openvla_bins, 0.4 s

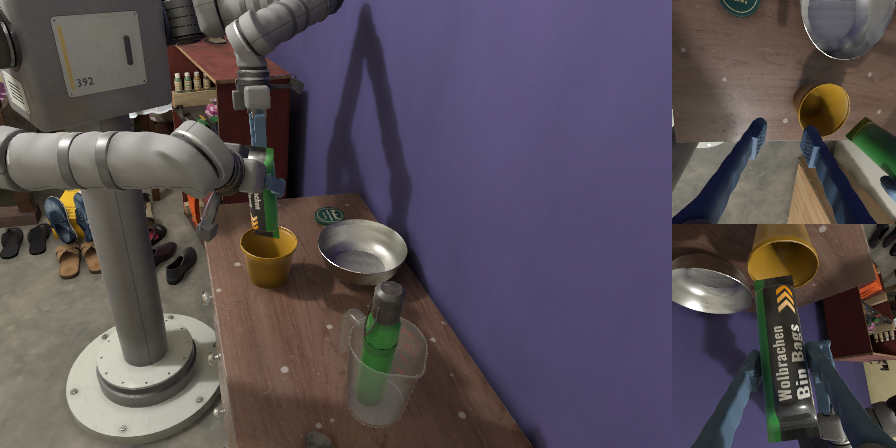R -134 -70 831, 19 5 98, -97 -14 20, 49. L -163 -131 986, 1 93 36, 29 34 -90, 42. Camera 673, 9 -82 -56

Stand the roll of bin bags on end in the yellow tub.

127 127 137 148 134 137 81 128 128 128 128 128 128 86
